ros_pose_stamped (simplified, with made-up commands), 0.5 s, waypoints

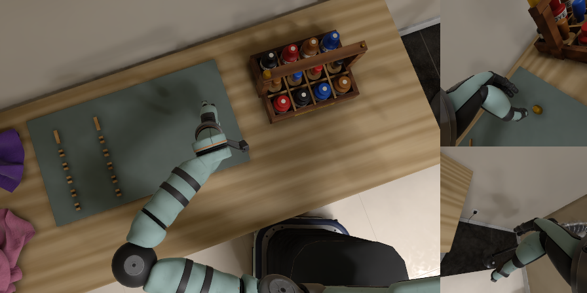R 418 -404 1053, 0 0 -100, 96 -30 0, 81, tips 13 -10 103, 18 89 104, 3 90 105. L 516 381 906, 0 0 -100, -98 -19 0, 36, tips 13 -15 105, 18 -63 106, 3 -64 105. Base. Camera 315 357 1978, 12 0 -99, 1 -100 0
right_pose: {position: {x: 0.4180, y: -0.4041, z: 1.0526}, orientation: {x: -0.805, y: -0.593, z: 0.000, w: 0.002}}
right_gripper: {position: 0.0806}
right_thumb: {thumb_x: 0.0126, thumb_y: -0.0103, thumb_z: 0.1033}
right_index: {index_x: 0.0178, index_y: 0.0890, index_z: 0.1043}
right_middle: {middle_x: 0.0034, middle_y: 0.0896, middle_z: 0.1053}
left_pose: {position: {x: 0.5155, y: 0.3808, z: 0.9058}, orientation: {x: 0.772, y: -0.635, z: 0.001, w: 0.001}}
left_gripper: {position: 0.0358}
left_thumb: {thumb_x: 0.0127, thumb_y: -0.0150, thumb_z: 0.1046}
left_index: {index_x: 0.0182, index_y: -0.0632, index_z: 0.1059}
left_middle: {middle_x: 0.0033, middle_y: -0.0636, middle_z: 0.1049}
base: {forward: 0.0000, left: 0.0000, turn_left: 0.000}

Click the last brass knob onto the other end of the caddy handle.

right_pose: {position: {x: 0.4185, y: -0.4042, z: 1.0524}, orientation: {x: -0.805, y: -0.593, z: 0.000, w: 0.001}}
left_pose: {position: {x: 0.5151, y: 0.3811, z: 0.8462}, orientation: {x: 0.770, y: -0.639, z: 0.003, w: 0.002}}
left_gripper: {position: 0.0359}
left_thumb: {thumb_x: 0.0128, thumb_y: -0.0148, thumb_z: 0.1046}
left_middle: {middle_x: 0.0033, middle_y: -0.0636, middle_z: 0.1048}
base: {forward: 0.0002, left: 0.0000, turn_left: 0.000}
